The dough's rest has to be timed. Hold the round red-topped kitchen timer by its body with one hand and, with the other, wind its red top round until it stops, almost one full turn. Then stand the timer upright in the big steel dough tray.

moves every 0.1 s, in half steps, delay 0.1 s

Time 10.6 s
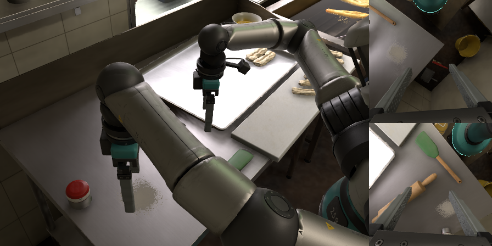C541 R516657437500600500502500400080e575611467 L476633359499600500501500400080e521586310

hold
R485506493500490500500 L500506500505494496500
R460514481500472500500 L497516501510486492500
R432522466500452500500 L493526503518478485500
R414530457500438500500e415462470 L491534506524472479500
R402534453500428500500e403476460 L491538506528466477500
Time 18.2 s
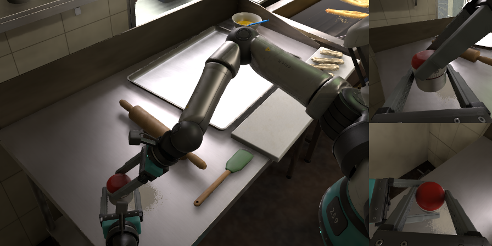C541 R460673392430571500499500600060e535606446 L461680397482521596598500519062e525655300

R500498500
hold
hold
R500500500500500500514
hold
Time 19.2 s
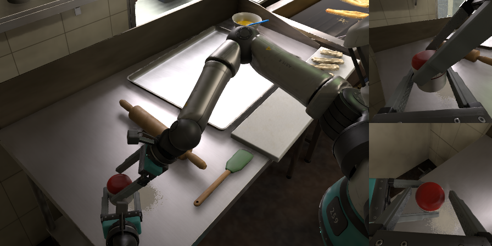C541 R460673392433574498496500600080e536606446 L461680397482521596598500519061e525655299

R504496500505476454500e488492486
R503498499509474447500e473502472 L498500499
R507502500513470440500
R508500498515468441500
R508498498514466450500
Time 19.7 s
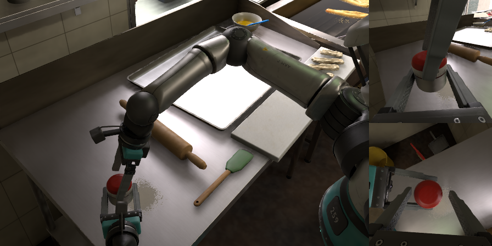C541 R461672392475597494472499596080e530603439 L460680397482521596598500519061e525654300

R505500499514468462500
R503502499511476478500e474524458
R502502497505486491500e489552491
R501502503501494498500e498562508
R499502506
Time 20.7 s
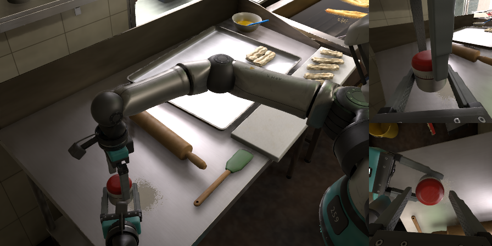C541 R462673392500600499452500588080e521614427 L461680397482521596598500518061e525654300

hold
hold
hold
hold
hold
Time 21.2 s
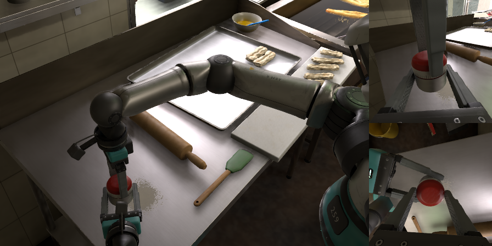C541 R462673391500600499452500588061e520614426 L460680397482521596598500519061e525654300

R500500500500528500500 L500500500500498500500
R500500500500558500500 L500500500500496500500
R501500498500582500500 L500500500500492500500
R501500498500600500500 L500498500500490500500
R501500498500608500500e499496497 L498498499500490500500
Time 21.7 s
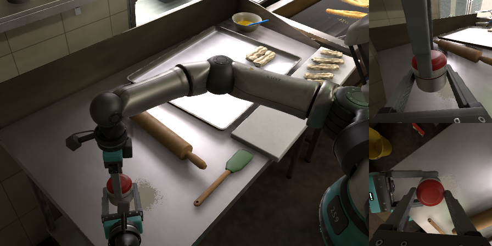C541 R462673392500600500496500600061e520614426 L460680397478521595597500522061e525655299

R501500498499610502500 L498500499500490500500
R501500498499610502500 L497500501500490500500
R499498497497610501500 L497498501501490498500
R499500497497610501500e500494500 L497500501501490498500
R499500497497610501500 L497500501501490498500
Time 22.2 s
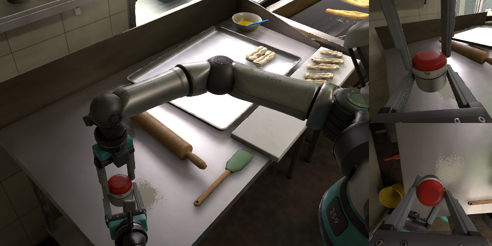C541 R462673392500600500583499556061e520614426 L460680396470521593595500531061e526656295

R499500497497610501500 L499498502501490498500
R499500497497610501500 L500500500501490498500
R499500497499610502500e504498505 L499500502501490498500
R498500499499610502500 L499500502501490498500
R497500498499610502500 L499500502499490497500
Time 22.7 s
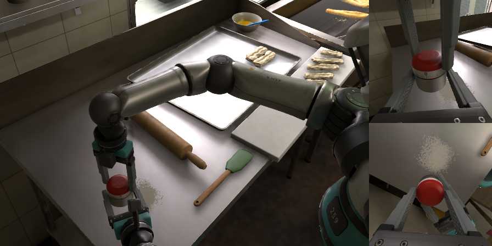C541 R462673392501600500591499459061e520613426 L459680396461520590592501539061e526655292

R497500498501610503500e502494501 L499500502498490499500
R498500499501610503500 L500500500500490500500
R498500499499610502500 L502500501500492500500
R497498501499612502500 L500500500498492499500
R497498501499612502500e502494504 L500500500500490500500
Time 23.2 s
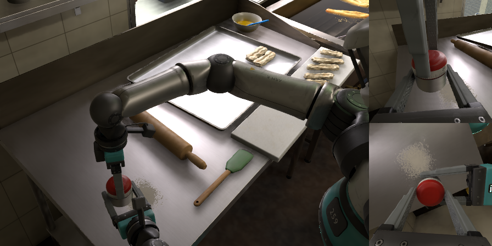C541 R462673391501600499513499401061e520613426 L459680396453521586588500548061e525652290

R497500501499610502500 L500500500500490500500
R497498501499610502500 L500500500500490500500
R497500501499610502500e500492500 L500502500500490500500
R497498501499610502500 L499500497500490500500
R499498502499612502500 L501500498500490500500
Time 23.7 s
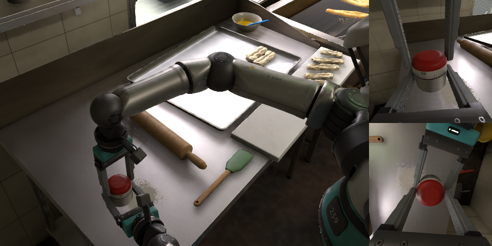C541 R462673391500600499423500436061e520612426 L459680396446521581583500556061e522647291

R497498501499610502500 L499500497500490500500
R499500502499598502500 L499502497500492500500
R499498502499586502500 L499500497501492498500
R499498502499566502500e502492504 L499500497501494498500
R499498502499548502500 L499500497501494498500
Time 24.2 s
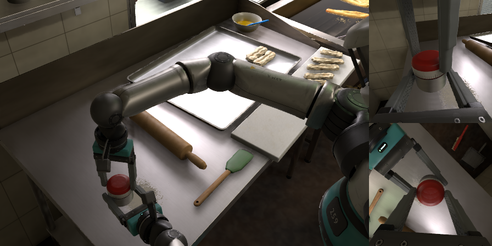C541 R462673391500600499402500520061e521612426 L459680396440521577579500562061e521644292

R499498502502532501500 L498500496
R499500502502522501500
R499500502500516500500
R499498502500514500500
R499498502502514501500 L499500497500496500500
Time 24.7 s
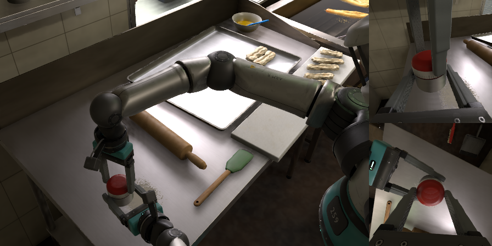C541 R462673391500600499410501543061e520611426 L459680396439521576578500563061e521644292

R500498500502514501500
R501498503500512500500
R499498502499514502500 L497500498
R500498500499512502500
R500500500500498500500 L500500500500500500500
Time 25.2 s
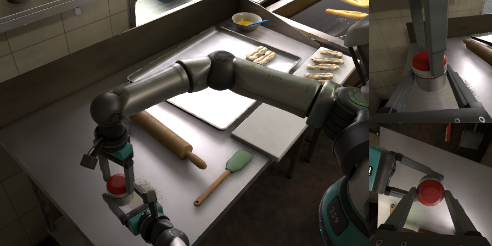C541 R462673392500600499415500552061e521611426 L459680396439521576578500562061e521644292

hold
hold
hold
hold
L500498500500500500519
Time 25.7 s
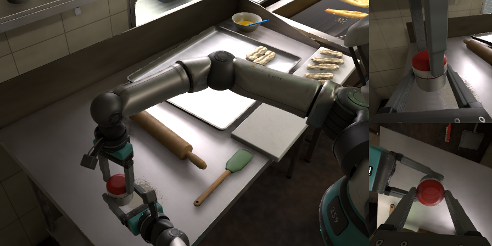C541 R462673391500600499414500551061e521611426 L459680396439521576578500563061e521644292

hold
hold
hold
L504500498
L515500483
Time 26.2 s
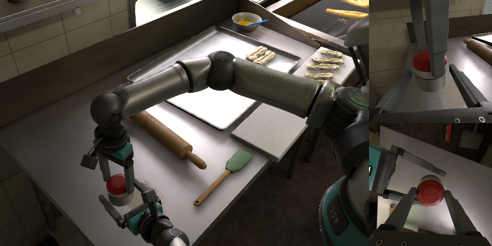C541 R462673392500600499414500551061e521611426 L459680396439521576578500563080e521644292

R500496500 L529500464
R499486506 L537500454
R496474514 L538500453
R501470529 L530500466
R512470542 L517500480
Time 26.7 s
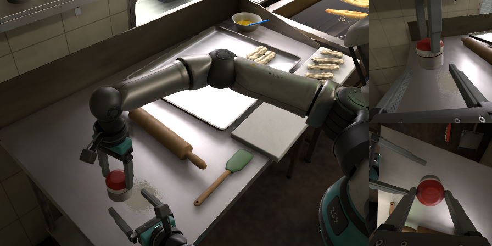C541 R461670394500600499414500551061e521610427 L467680386439521576578500563080e523643282

R525476559 L507502492
R539484575
R551490589 L500500500
R559494599e566496577 L500498500
R565498605
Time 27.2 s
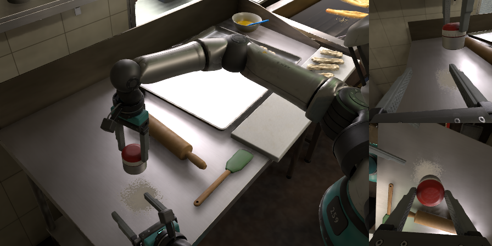C541 R471665413499600499414500551061e530609441 L468680384439521576578500563080e525643279

R568502604
R568506604
R566508603
R567510601
R569512602501500498500
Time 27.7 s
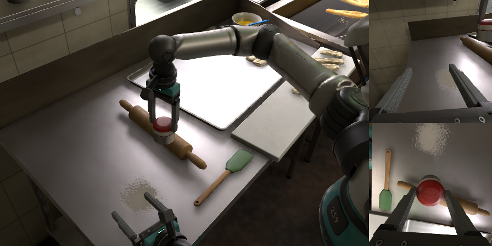C541 R488666442499600499414500551061e552611459 L468680384439521576578500563080e525643278

R569514602
R567516601
R567516601
R568518600
R570522601
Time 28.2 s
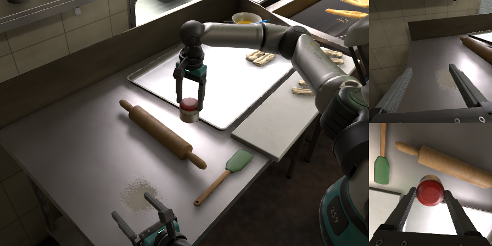C541 R507671470499600499414500551061e573615467 L468680384439521576578500563080e525643278

R568524600
R566526600501500498500
R565530598
R559536587
R552538573
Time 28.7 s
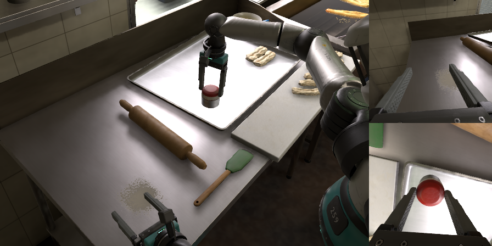C541 R524679497500600499414501551061e585617468 L468680384439521576578500563080e525643278

R537538555
R524538538
R513534522
R505526508
R502514501
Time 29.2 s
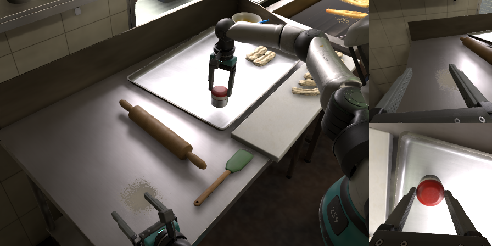C541 R532689508500600499414500551061e585618468 L468680384439521576578500563080e525643279

hold
hold
hold
hold
hold
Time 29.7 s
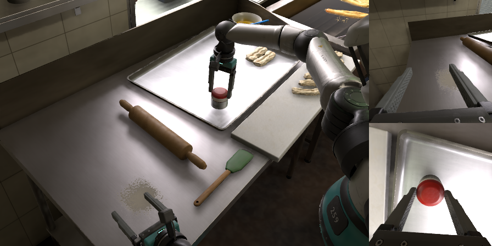C541 R532690508500600499414500551061e585618468 L468680384439521576578500563080e525643279

R498498499
hold
hold
R500498500
hold
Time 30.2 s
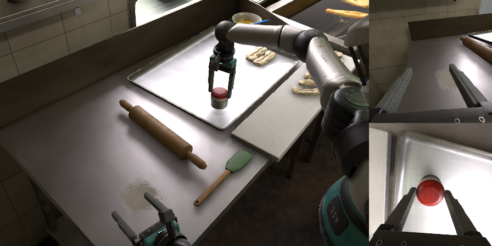C541 R531690508500600499414500551061e585618468 L468680384439521576578500563080e525643279

R500500500
R500506500
R500510500
R500510500
R500510500
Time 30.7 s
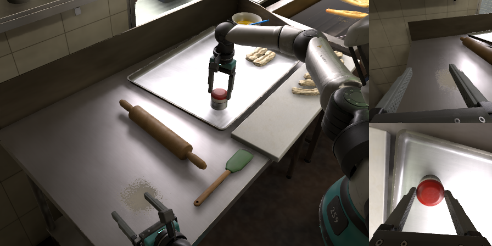C541 R531692508500600499414500551061e584618468 L468680384439521576578500563080e525643279

R502510501
R502510501
R500510500
R500498500
hold
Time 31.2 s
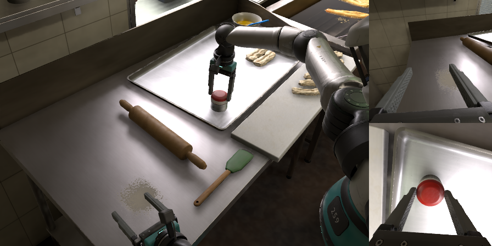C541 R532693508499600499414500551061e584618468 L468680384439521576578500563080e525643279

hold
hold
hold
hold
R498500499500500500519
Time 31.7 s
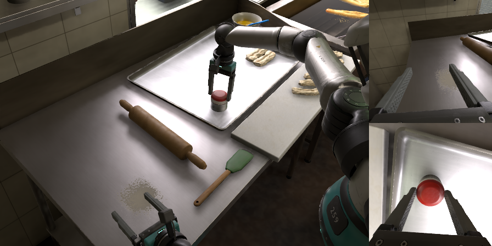C541 R532693508500600499414500551061e584618468 L468680384439521576578500563080e525643279

hold
hold
hold
hold
hold
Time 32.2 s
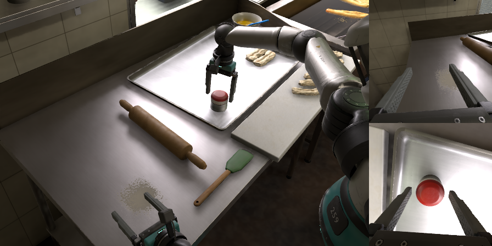C541 R531693508500600499414500551080e584618468 L468680384439521576578500563080e525643279

R501494498
R501474498
R503452495
R507428485
R510416476
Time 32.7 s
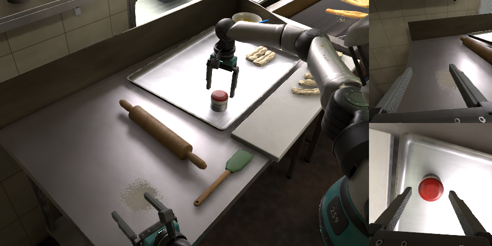C541 R532686507500600499414500551080e586618468 L468680384439521576578500563080e525643279

R515428472
R514452473
R508476484
hold
hold
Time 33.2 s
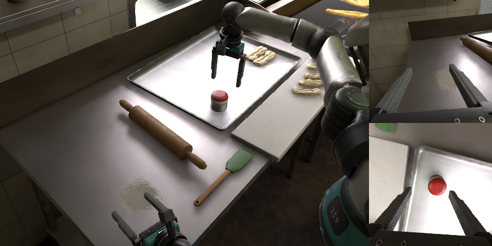C541 R535672501500600500414500551080e593617468 L468680384439521576578500563080e525643279

hold
hold
R500502500
hold
R500502500
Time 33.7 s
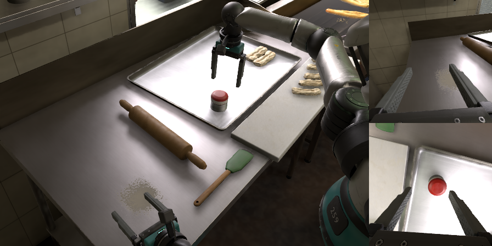C541 R535672501500600499414500551080e593617468 L468680384439521576578500563080e525643279

hold
hold
hold
hold
hold
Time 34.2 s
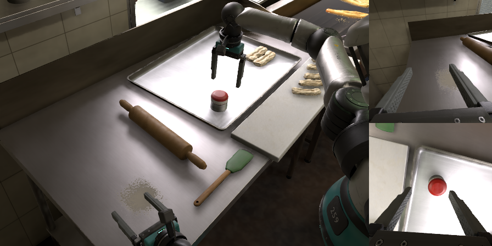C541 R535672501500600499414500551080e593617468 L468680384439521576578500563080e525643279

hold
hold
hold
hold
hold
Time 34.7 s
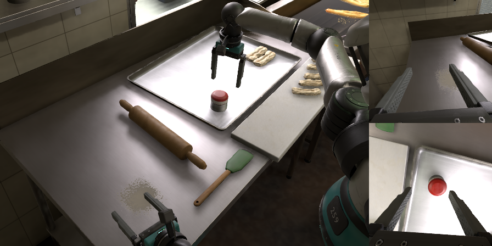C541 R535672501500600499414500551080e593617468 L468680384439521576578500563080e525643279

hold
hold
hold
hold
hold
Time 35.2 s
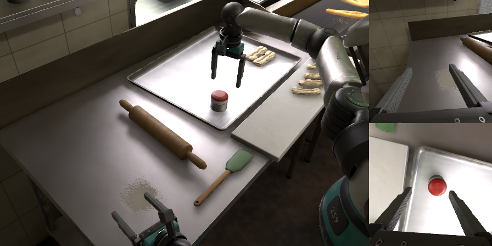C541 R535672501500600499414500551080e593617468 L468680384439521576578500563080e525643279

done
